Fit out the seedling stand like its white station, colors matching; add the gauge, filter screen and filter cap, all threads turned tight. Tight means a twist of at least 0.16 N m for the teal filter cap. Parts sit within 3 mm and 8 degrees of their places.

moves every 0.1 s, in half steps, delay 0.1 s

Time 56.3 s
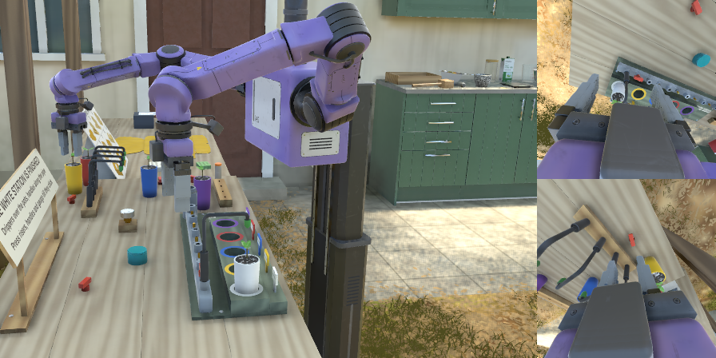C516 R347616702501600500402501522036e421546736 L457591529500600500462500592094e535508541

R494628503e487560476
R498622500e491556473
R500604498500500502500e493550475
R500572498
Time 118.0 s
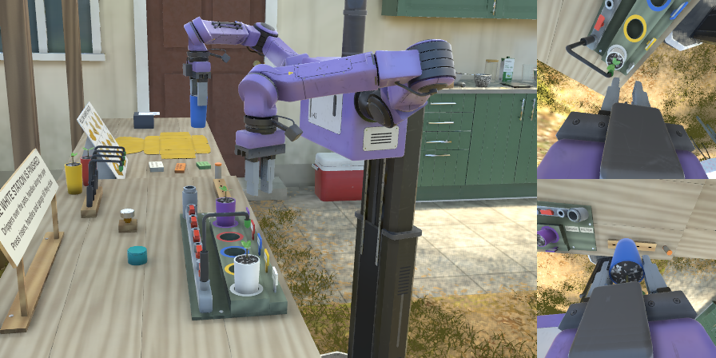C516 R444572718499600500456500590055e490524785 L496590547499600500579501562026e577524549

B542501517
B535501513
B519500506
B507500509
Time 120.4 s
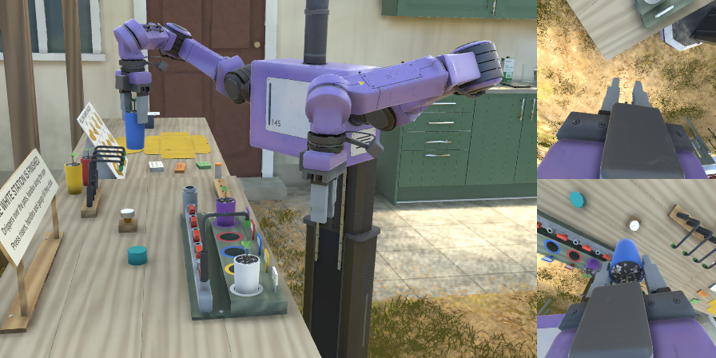C516 R414575644500600500422500563055e425525726 L528591513500600500547500589026e603523549

R610552412500488500500e478464417
R617558405500488500500e485450397
R622560404498488498500e496440381
R625560406498488498500e502442367
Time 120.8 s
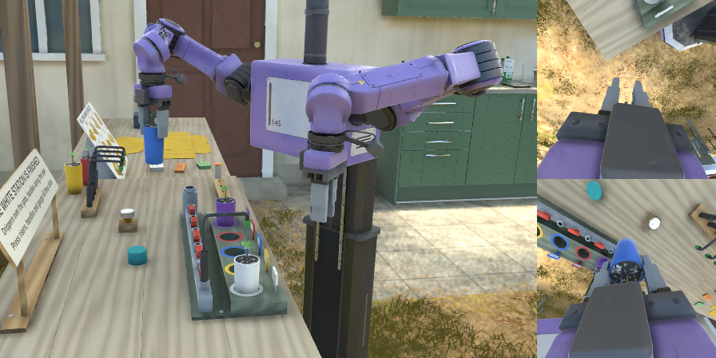C516 R431583630499600501419499558055e422518710 L528592513500600500546500589026e603524549

R625558406498486498500e510450356
R625558406498486498500e516466346
R624560404498486498500e526480343
R624560404498486498500e534492343
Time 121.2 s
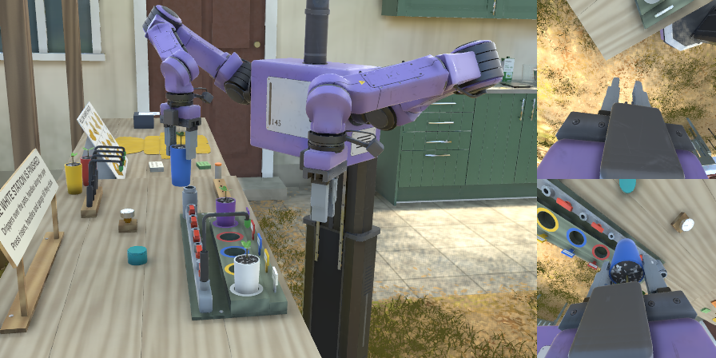C516 R451593615500600501415499552055e425510686 L528591513500600500547500589026e603523549

R623564406498488498500e544506341
R619570409498488498500e551518346
R609582417498490498500e554534356
R594592428498490498500e553546372
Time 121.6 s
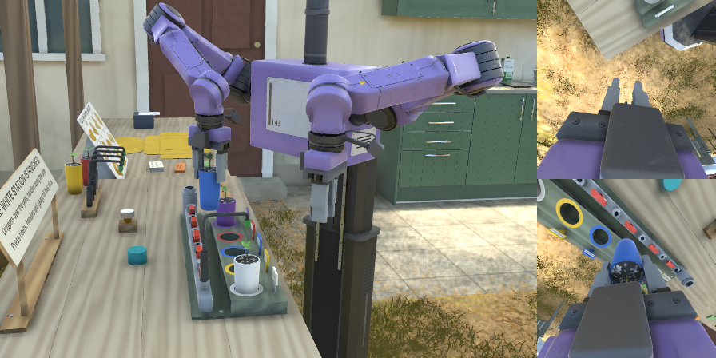C516 R471604600500600501411499546055e432512660 L528591513500600500546500589026e603523549

R567592447e541550401
R541582468e526546432
R518560487498498500500
R505538495
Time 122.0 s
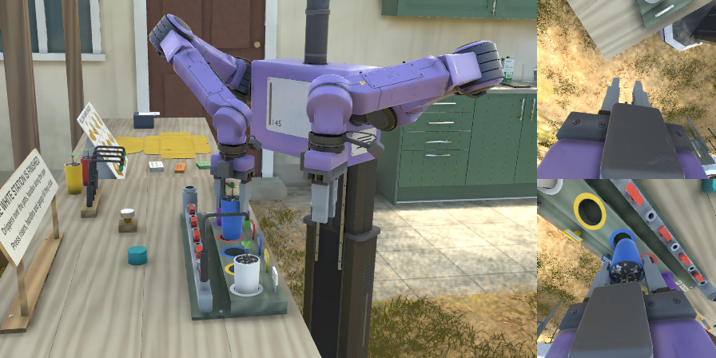C516 R482620591500600501410500543055e438520647 L528592512500600500547500589026e603523549

R500520500
hold
R500504500
hold
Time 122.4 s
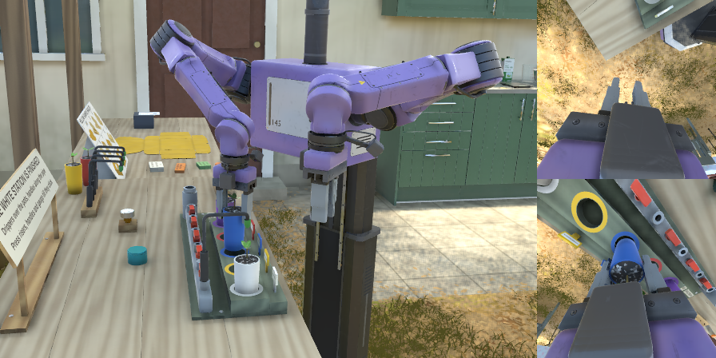C516 R482622591500600500409500542055e438521645 L528591513500600500547500589026e603523549

R500500500
hold
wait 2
R502500498504500497500
R504504497
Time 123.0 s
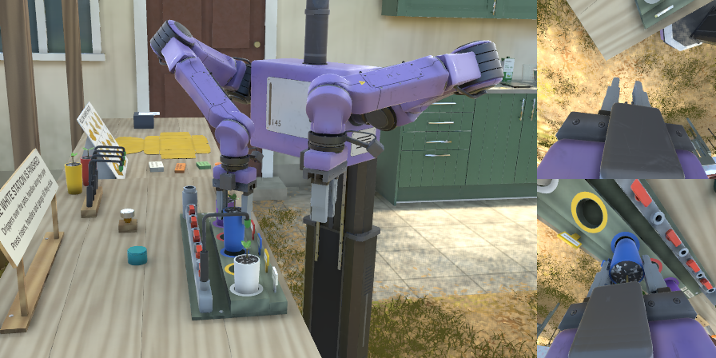C516 R482623591500600500409500542055e438521645 L528592513500600500546500589026e603523549

R504508497504500497500
R502512500
R500512500
R500514500
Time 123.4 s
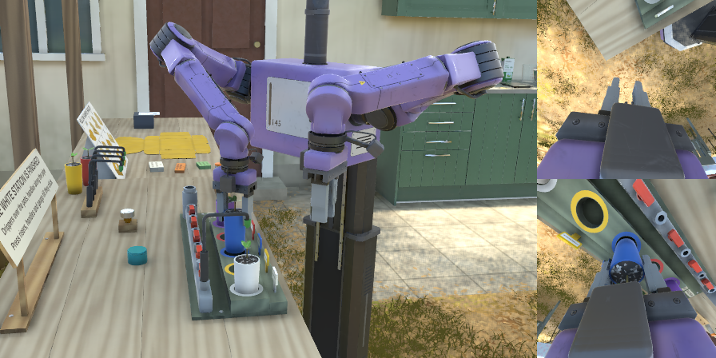C516 R483624591501600502409500542055e438523644 L528592513500600500546500589026e603523549

R500514500
R500514500
R498514500
R500514500
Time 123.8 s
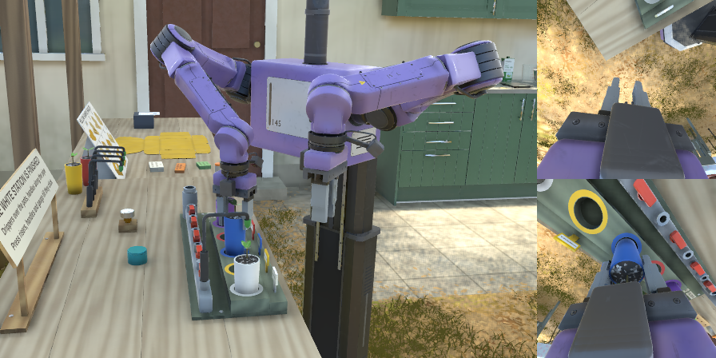C516 R483627591501600502409500542055e439524643 L528592513500600500547500589026e603523549

R500514502
R500512502
R500512502e497512496
R500514500
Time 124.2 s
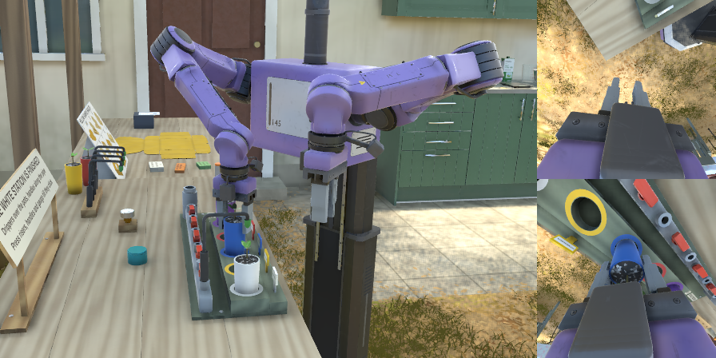C516 R483629591501600502409500542055e439525642 L528592513500600500547500589026e603523549

R500514500
R500514500
R500514500
R500514500
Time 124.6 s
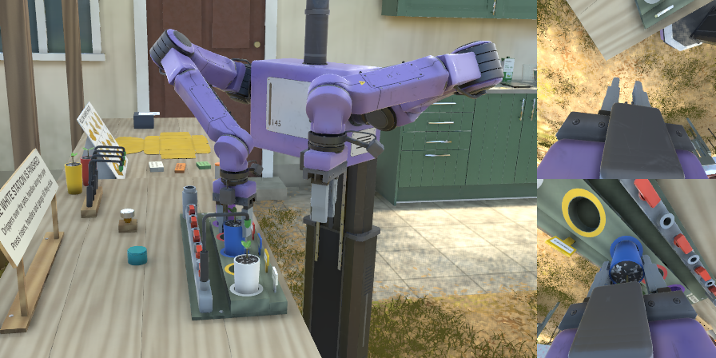C516 R483631591502600502409500542055e439527641 L528592513500600500546500589026e603524549

R500514502
R500512502
R500498500
hold
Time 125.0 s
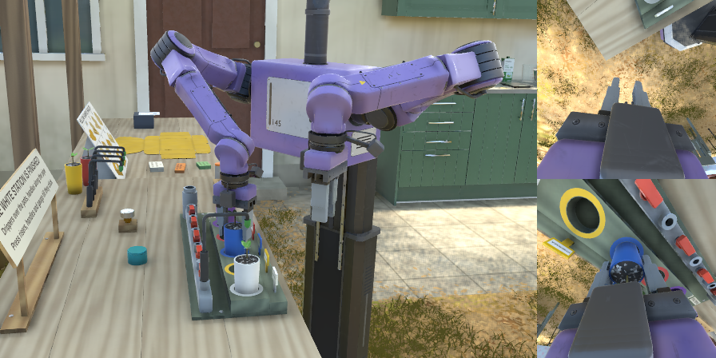C516 R483633591501600502409500542055e439527641 L528591513500600500547500589026e603523549

hold
hold
hold
R500498502
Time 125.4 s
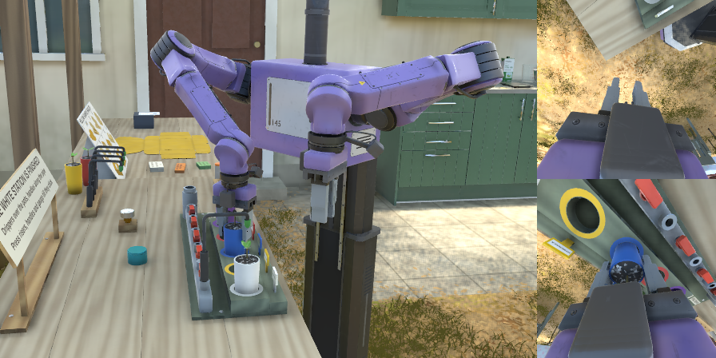C516 R483633590501600502409500542055e439527641 L528592513500600500546500589026e603524549

R500500502500500500515
hold
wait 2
R498494500
R498478500
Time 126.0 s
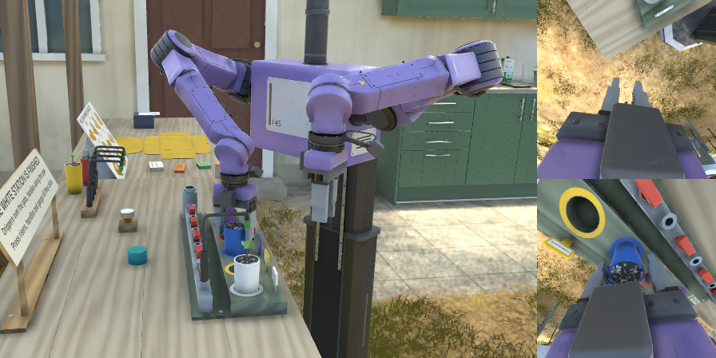C516 R483633591501600502409500542070e439527641 L528591513500600500546500589026e603524549

R498458500
R500442500
R500432500e496468523
R500428498e495468525
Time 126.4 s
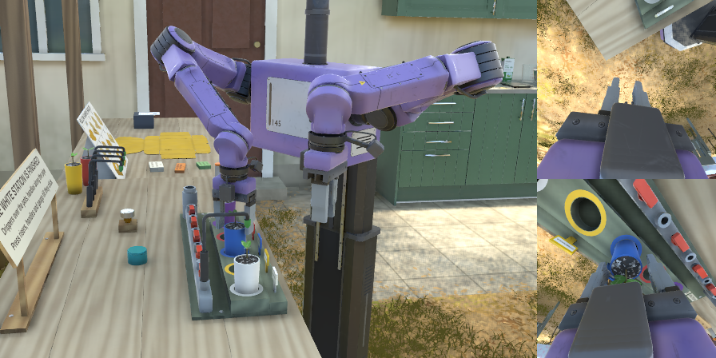C516 R483625591501600502409500542070e439522644 L528592513500600500546500589026e603524549

R500430498e495470525
R500436498e498472523
R500446500
R500466500
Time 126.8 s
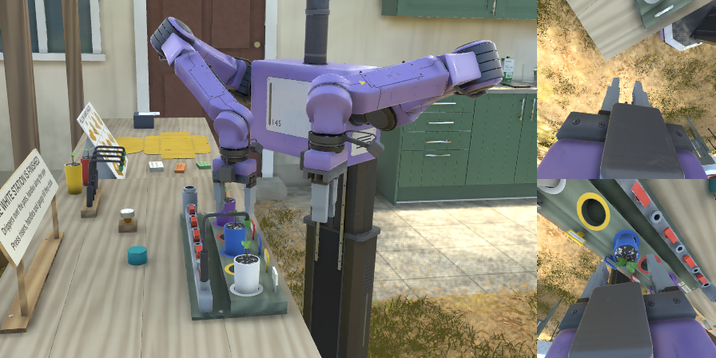C516 R483615590501600502409501542070e438518648 L528592513500600500547500589026e603524549

hold
hold
R500498500
hold
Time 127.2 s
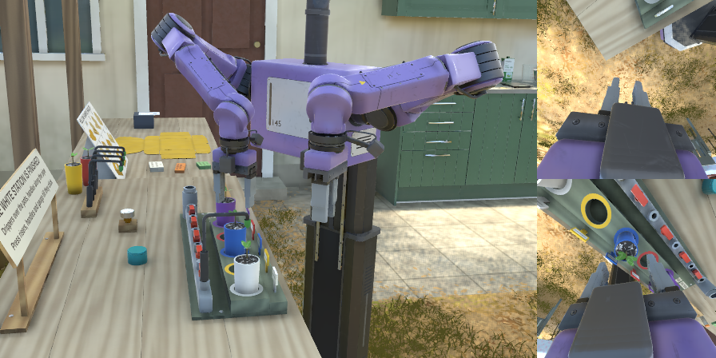C516 R482612590501600502409500542070e438517649 L528592513500600500546500589026e603524549

hold
B500500498
B500500492
B500500485
B500500477
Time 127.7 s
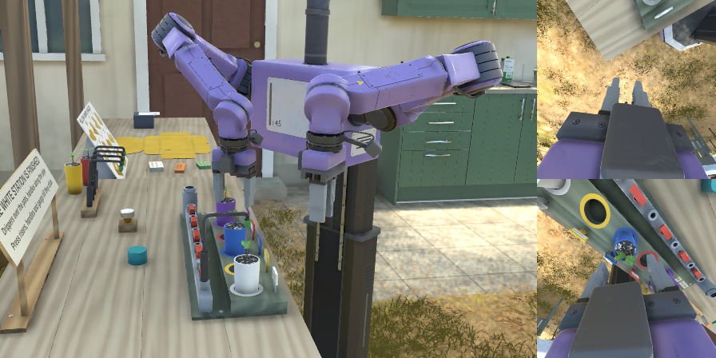C516 R481611592501600502411500545070e438516651 L524592513500600500549500587026e601524548

B500500470
R496500503 L496500501 B501500463
B501500457
B500500451
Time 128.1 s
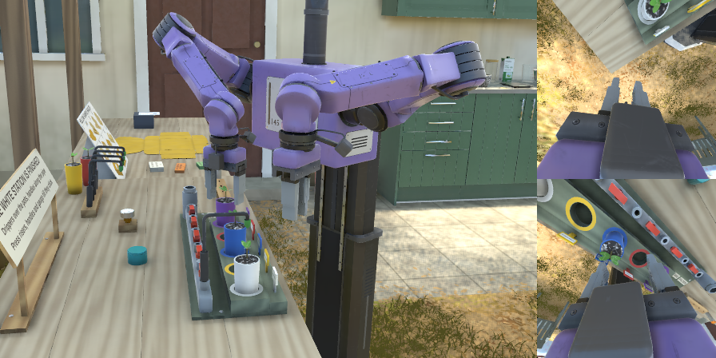C516 R473612599502600502416500554070e437516661 L507592516500600500558500581026e588523542

B500500445
L498498502 B500500440
R500500502 B501500434
L498498502 B501500429
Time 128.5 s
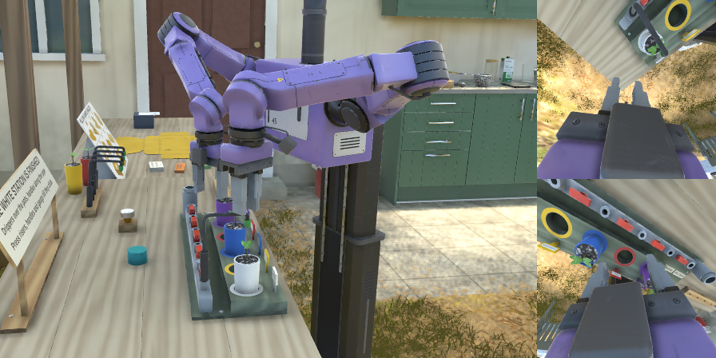C516 R464611611502600502426500567070e439516679 L485592523500600500570500571026e567523536

B501500425
B501500422
B501500419
B501500416
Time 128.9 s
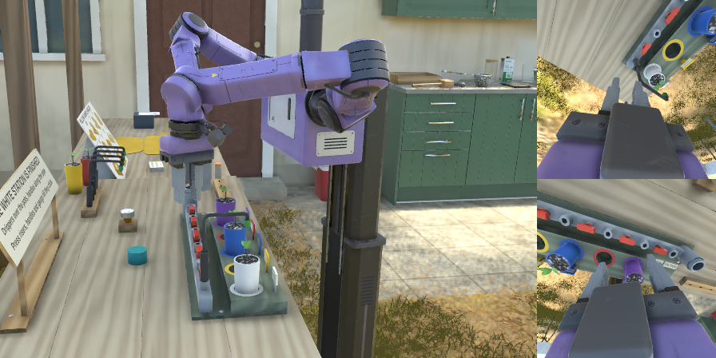C516 R453612632502600501445500583070e445516702 L451591542500600500586500551026e537523533

L500500502 B501500414
R500500502 B501500413
B501500412
B501500412
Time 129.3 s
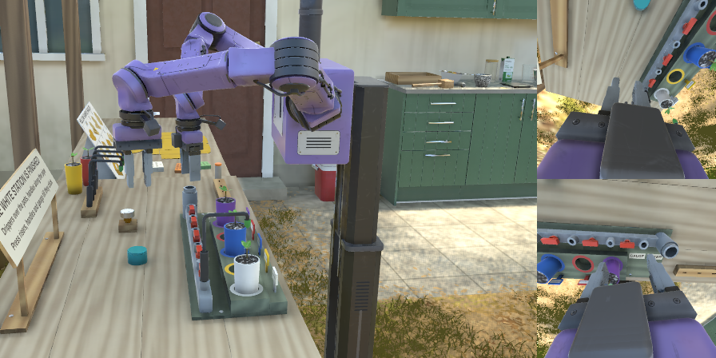C516 R448612652503600501465500594070e457517725 L426592565500600500595500531026e505523538

B501501413
B501501414
B501501415
B501501417
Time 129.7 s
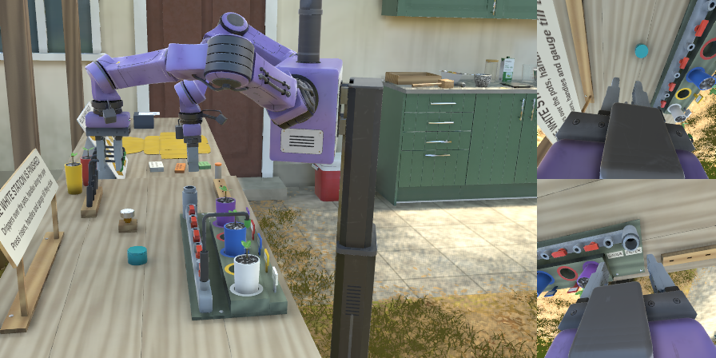C516 R449612678503600500492500600070e475516744 L403592601500600500600500503026e475523551

B501501420
B501501425
B501501429
B501501433
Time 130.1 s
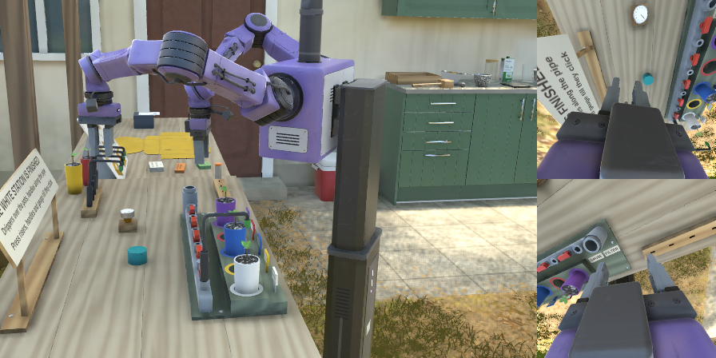C516 R453612696503600499511500599070e495516756 L394592628500600500599500484026e451523569

B501501438
B501501443
B501501449
L500500498 B501501455
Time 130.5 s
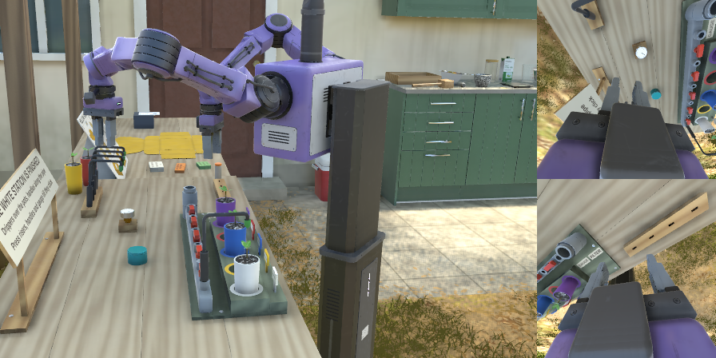C516 R460612710502600499528500596070e511516762 L390592654500600500595500467026e437523585

R500498498 B501501462
L499500496 B501501469
B501501476
R500500498 B500501483
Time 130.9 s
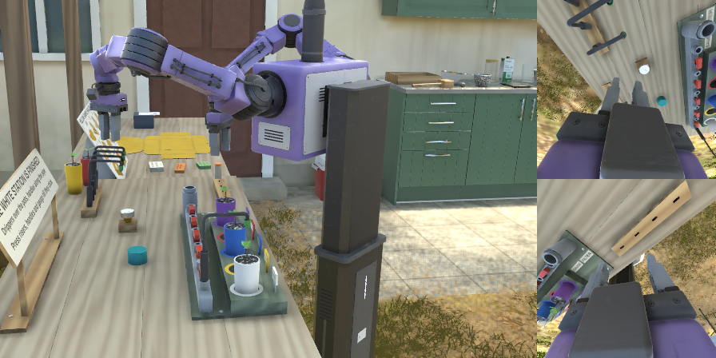C516 R465611718502600499538500593070e521516765 L389592669500600500591500458026e430523595

L501500496 B500501490
R500500498 B503501497
L502498498 B515501500
B529501498
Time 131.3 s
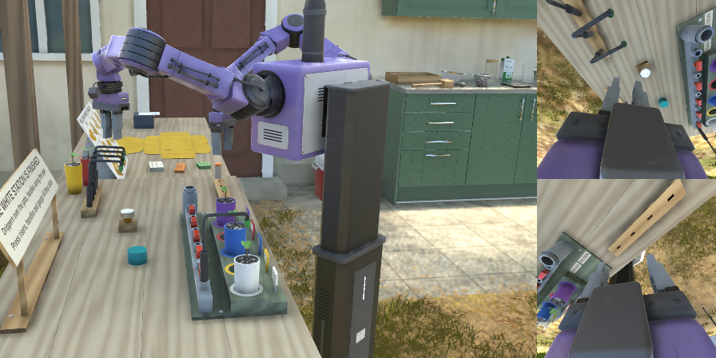C516 R463611718502600499537500593070e519516766 L388591668499600500591501459026e428524596

B539500490
B537500485
B524500486
B509500489
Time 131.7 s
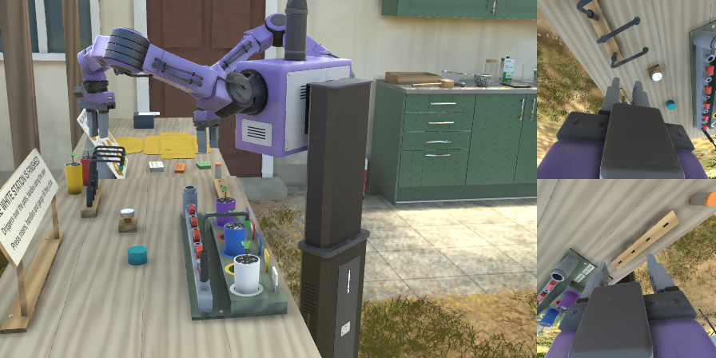C516 R450613730503600498538501592070e509516775 L375593682501600499590499457026e417524605

B500500499
B499500516
B499500528
L493504497 B500500536
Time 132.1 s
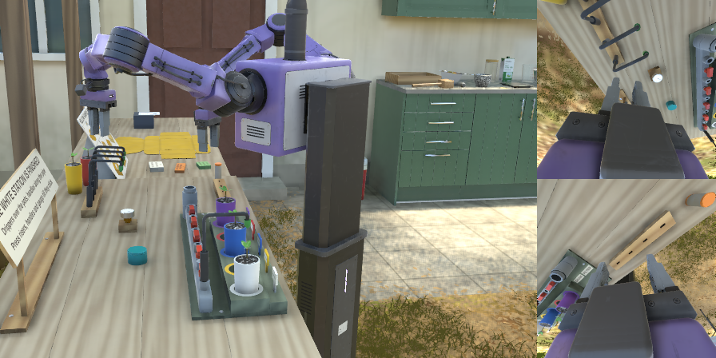C516 R453611725501600499536500593070e507516774 L379590674499600501592501460026e419523603

B500500542
R491506506 L491506506 B501500548
B500500554
L509494492 B500500560
